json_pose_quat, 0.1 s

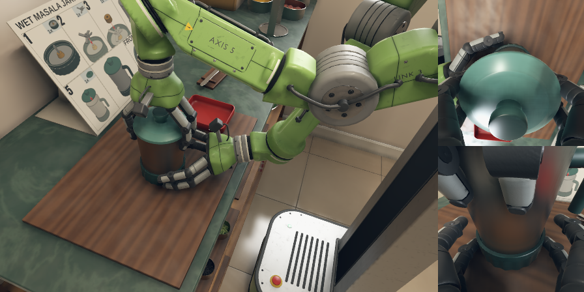R 496 254 44, 89 36 -27, 37 -93 0, 118, tips 18 -67 147, 18 67 146, -18 53 149, -18 -54 148. L 509 259 123, 0 0 -100, 99 13 0, 86, tips 19 51 146, 18 -52 146, -18 -51 146, -18 49 146. Base. Camera 262 664 568, 20 -67 -71, -93 -35 7
{"right": {"position": [0.496, 0.254, 0.044], "rotation": [0.114, -0.781, -0.152, -0.595], "gripper": 0.118, "thumb": [0.018, -0.067, 0.147], "index": [0.018, 0.067, 0.146], "middle": [-0.018, 0.053, 0.149], "ring": [-0.018, -0.054, 0.148]}, "left": {"position": [0.509, 0.259, 0.123], "rotation": [0.001, 0.660, 0.751, 0.001], "gripper": 0.086, "thumb": [0.019, 0.051, 0.146], "index": [0.018, -0.052, 0.146], "middle": [-0.018, -0.051, 0.146], "ring": [-0.018, 0.049, 0.146]}, "base": [0.000, 0.000, 0.000]}

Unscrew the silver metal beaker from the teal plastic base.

{"right": {"position": [0.497, 0.254, 0.044], "rotation": [0.112, -0.781, -0.149, -0.596], "middle": [-0.018, 0.024, 0.147], "ring": [-0.018, -0.025, 0.147]}, "left": {"position": [0.509, 0.258, 0.120], "rotation": [0.001, 0.497, 0.868, 0.000], "gripper": 0.071, "thumb": [0.018, 0.017, 0.142], "index": [0.020, 0.006, 0.130], "middle": [-0.016, 0.007, 0.130], "ring": [-0.016, -0.007, 0.130]}}
